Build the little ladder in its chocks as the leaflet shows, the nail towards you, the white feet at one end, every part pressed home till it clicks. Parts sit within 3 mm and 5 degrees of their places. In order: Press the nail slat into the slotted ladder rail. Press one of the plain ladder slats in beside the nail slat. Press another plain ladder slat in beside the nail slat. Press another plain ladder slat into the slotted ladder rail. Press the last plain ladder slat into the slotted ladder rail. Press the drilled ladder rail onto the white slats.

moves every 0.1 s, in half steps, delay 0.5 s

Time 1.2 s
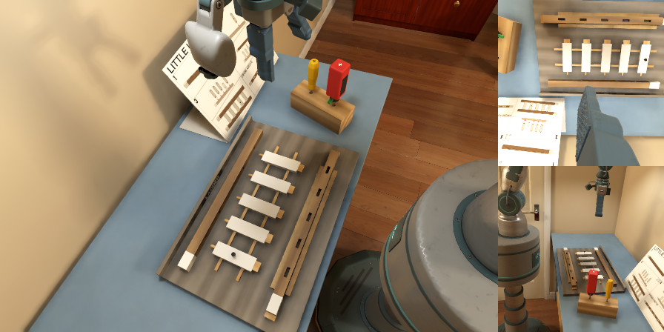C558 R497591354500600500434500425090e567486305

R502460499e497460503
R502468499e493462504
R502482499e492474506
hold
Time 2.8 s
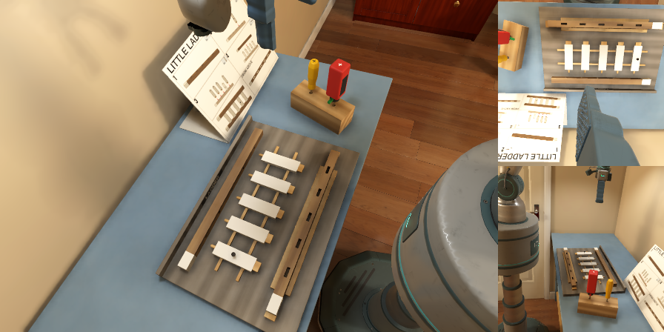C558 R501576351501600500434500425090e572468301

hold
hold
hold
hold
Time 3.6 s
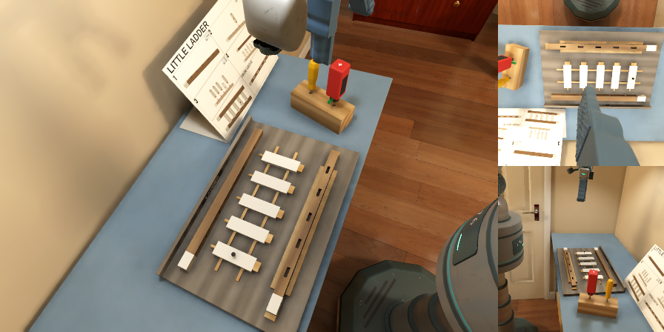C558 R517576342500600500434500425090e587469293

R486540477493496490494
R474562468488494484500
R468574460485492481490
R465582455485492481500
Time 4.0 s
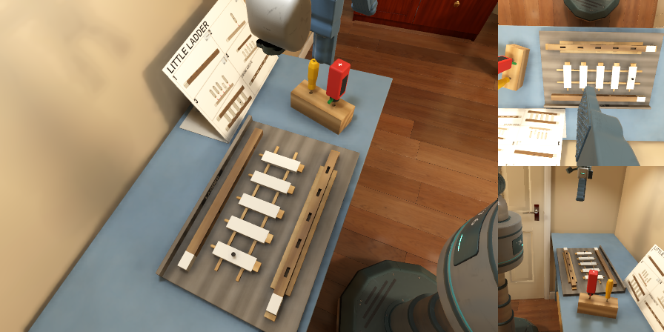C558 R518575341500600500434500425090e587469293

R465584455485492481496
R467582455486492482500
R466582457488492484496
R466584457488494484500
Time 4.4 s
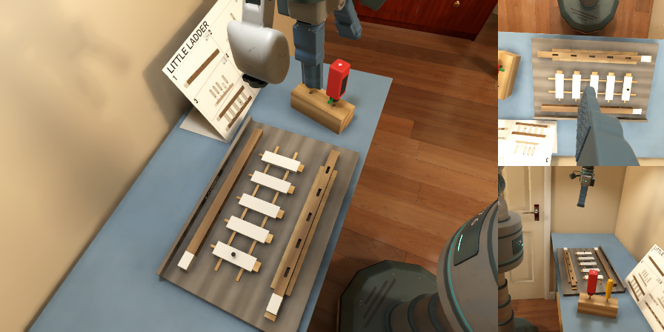C558 R512588335512599492438501422080e573475299

R466584457488494484496
R464584459489494487500
R466582459491494487496
R466584459493494490500
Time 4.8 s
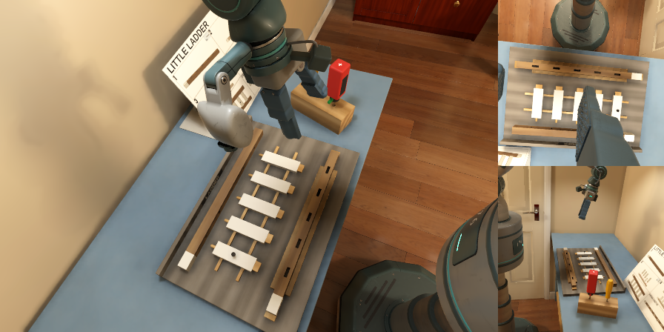C558 R504607326527595483443502418072e554488304

R464584459494494490496
R463582461494494492500
R463584461495494495496
R465584461495494495500
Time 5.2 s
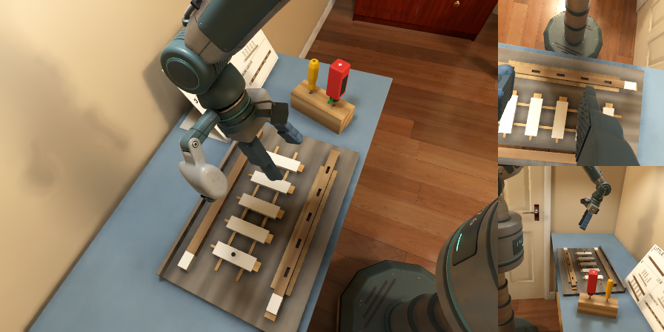C558 R495626316540589477447502415064e536505305

R463584461495496496496
R463584461496496499500
R463584461498496499497
R463580461498496501500
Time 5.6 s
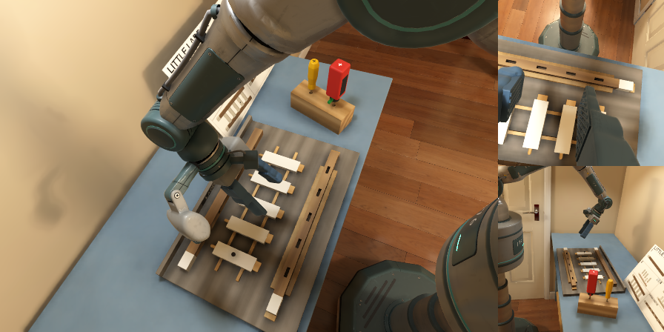C558 R487645307548584476451503413056e523526303

R466574466497496503500
R474558474499496504500
R484538483499498504500
R492516492
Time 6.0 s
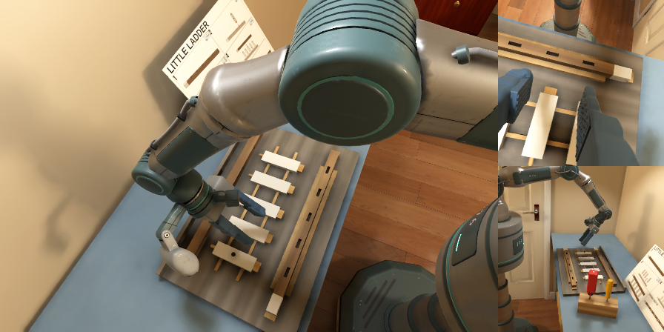C558 R478664299552582476455502411049e515549298

R498502499499500504497
hold
hold
hold
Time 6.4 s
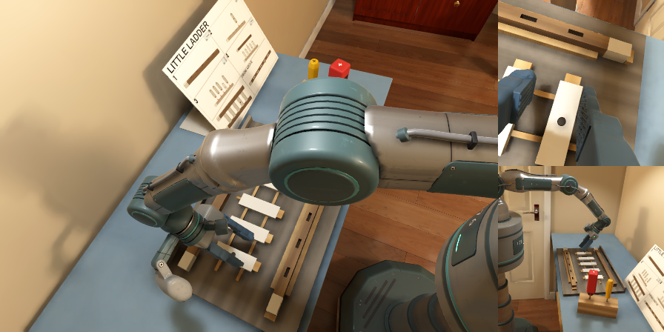C558 R472677292552582476457501410049e512566294

hold
hold
R504496499
R506494500
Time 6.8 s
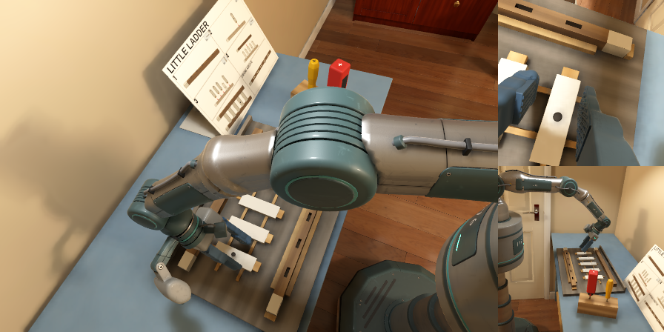C558 R471678292551582476457500410046e512567294

hold
R504494499
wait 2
R499512502502500501500
R497528503
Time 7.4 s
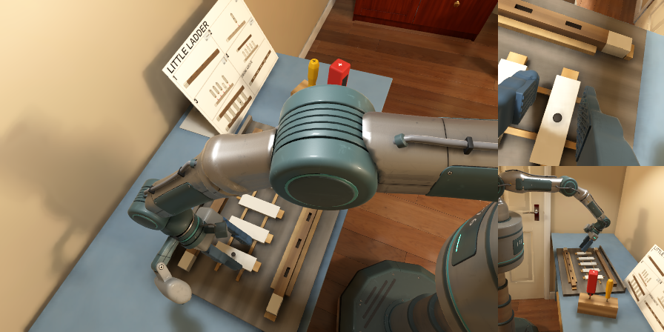C558 R471678292551582476457499410046e512566294

R497534503
R497534503
R502528501
R504518499500500500496
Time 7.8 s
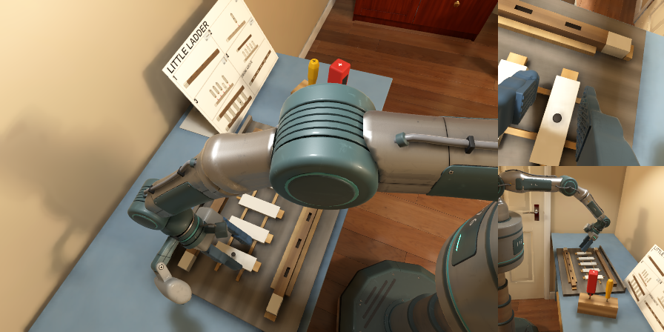C558 R471679292551583476457500410046e512567294

R506508502
R505500504
R505496504
hold
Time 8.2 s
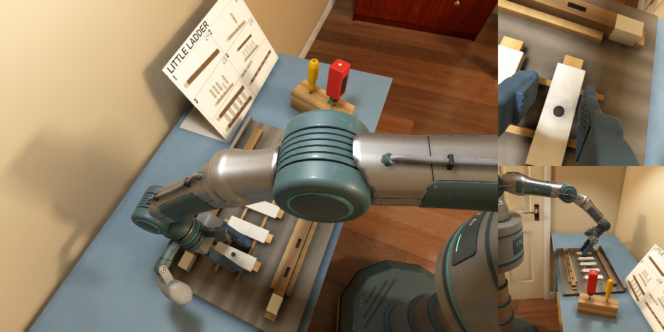C558 R470686293551583476457500410046e513577294

hold
R502496501500500500478
hold
hold
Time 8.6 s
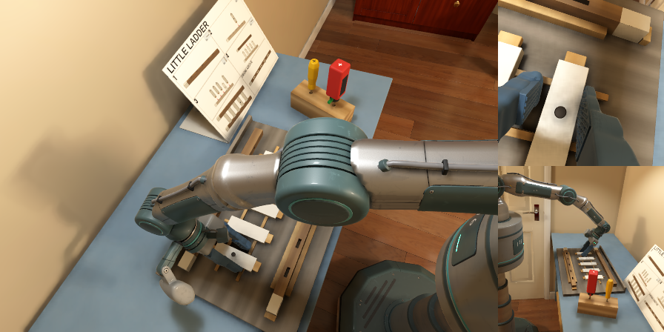C558 R470688293551583476457500410042e513579295

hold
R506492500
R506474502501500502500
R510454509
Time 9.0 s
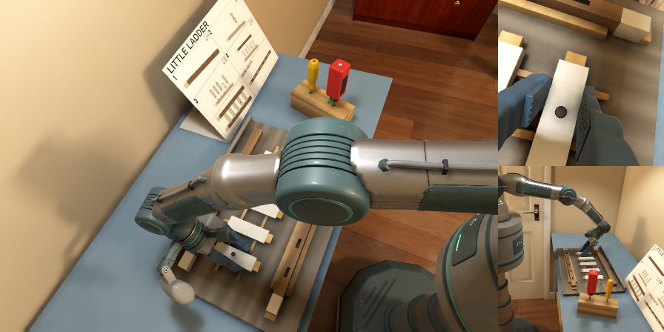C558 R470688293551582476457500410034e513579295

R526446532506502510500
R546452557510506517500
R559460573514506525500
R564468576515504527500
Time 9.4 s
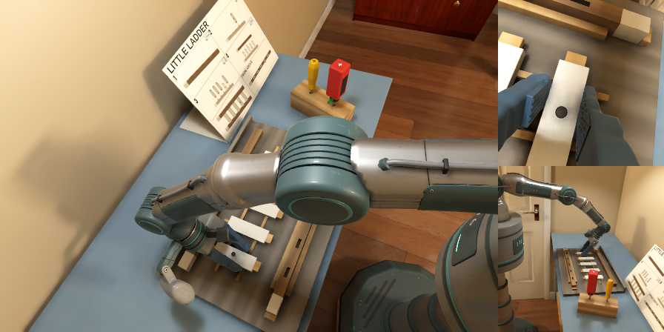C558 R470686294551583476457500410034e513576295

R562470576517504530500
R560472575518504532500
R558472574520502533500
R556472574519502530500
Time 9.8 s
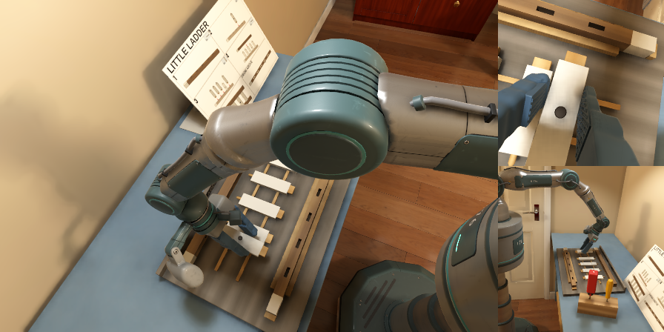C558 R478677304539590480454500411035e515549301

R555472571519504530500
R553474569519504530500
R551476562520504531500
R546478552520502531500
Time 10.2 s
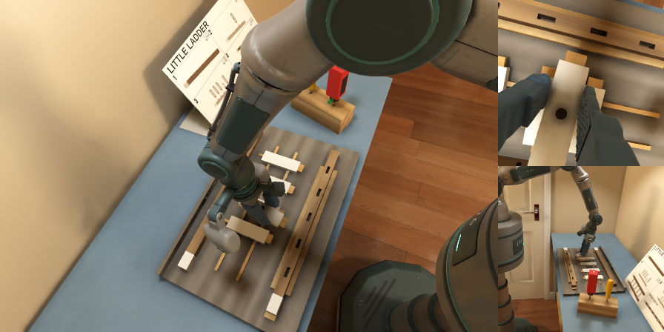C558 R491671321516598491452500412033e525526310

R538482534520498533500
R534488520520494531500
R530492511520492531500
R528494495519492530500
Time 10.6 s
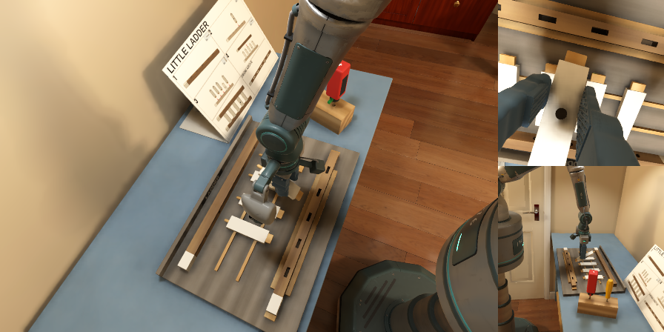C558 R502666336492600505449500414033e536513318

R526496489518492532500
R525496486518494532500
R527496487516496533500
R527494487515496535500
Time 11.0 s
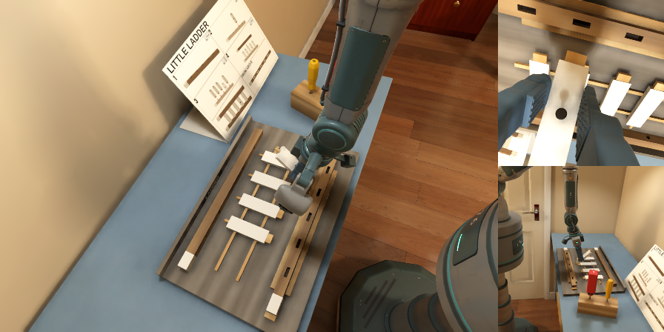C558 R510664341469593518453501412033e541510323

R527496487515498535500
R524502488516500533500
R520512489514500531500
R512522493511500526500
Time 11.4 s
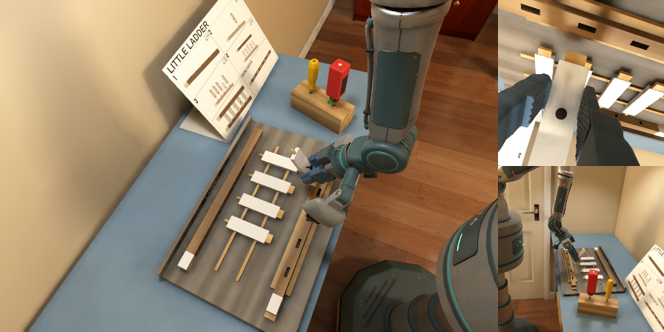C558 R515663339447581527457501410033e540518329

R507524496508500517500
R505518497
R502508499
R501502498
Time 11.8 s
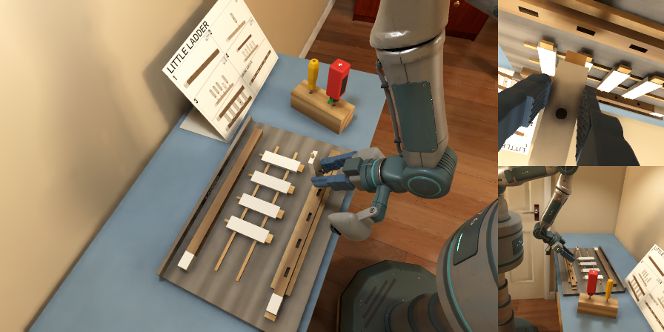C558 R520664336430563533458501409033e538538339

hold
hold
hold
hold
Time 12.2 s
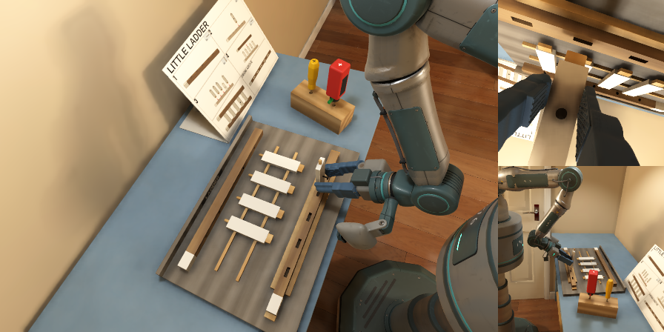C558 R521668336425556535458501409033e538549342

R501498498
R499500498
hold
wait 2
R504498499501500504500
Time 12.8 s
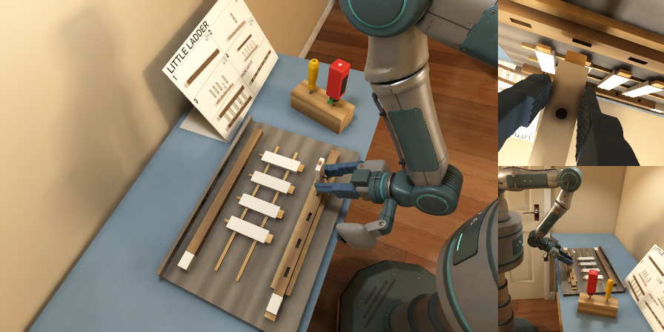C558 R521668336425556535458501409033e537549342

R507500498503502513500
R507500496505502518500
R505504497505502512500
R502506499503500505500
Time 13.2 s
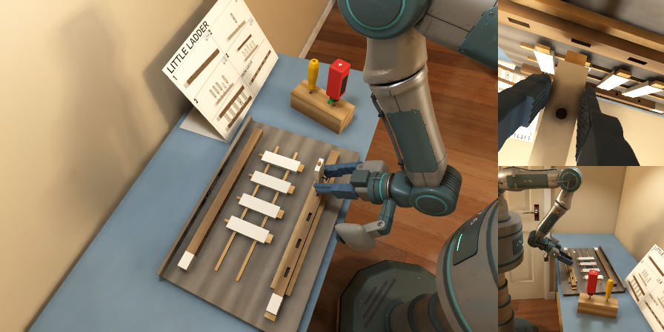C558 R521669336425556535458501409033e537549342

R502508499
R502508499
R501508498
R501508498
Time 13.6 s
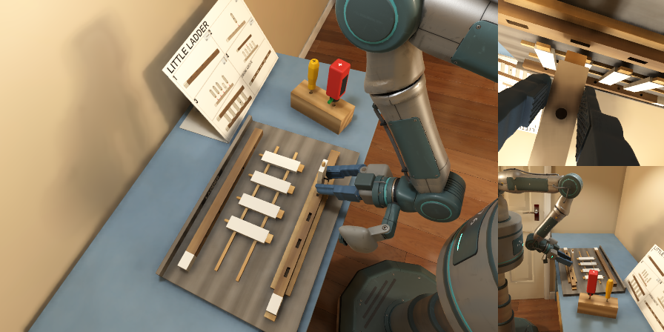C558 R522669336421548538456499410033e538558344

R502508499
R502508499
R502508499
R502508499
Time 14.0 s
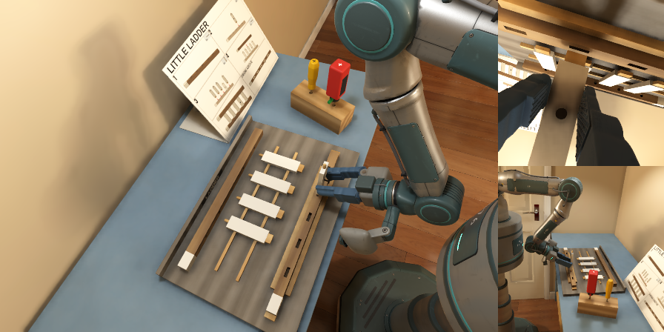C558 R522672336421548537457499410033e538561345

R501508498
R501508498
R501508498
R502508499
